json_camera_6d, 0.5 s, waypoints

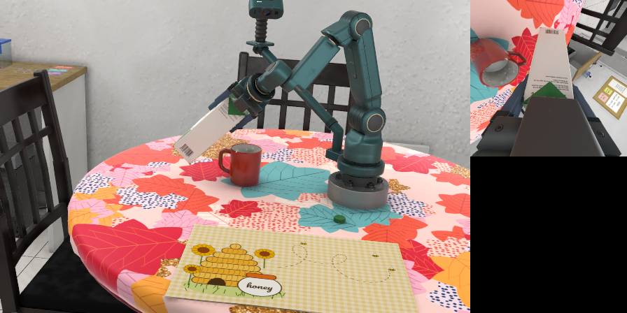R -29 -99 1513, -54 36 76, -67 -73 -13, 65. Camera 586, 5 -94 -33
{"arm": {"position": [-0.029, -0.099, 1.513], "rotation": [-0.508, 0.576, -0.640, -0.670, -0.732, -0.127], "gripper": 0.065}}

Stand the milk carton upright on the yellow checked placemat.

{"arm": {"position": [-0.008, -0.076, 1.436], "rotation": [0.046, 0.733, -0.678, -0.838, -0.342, -0.426], "gripper": 0.060}}
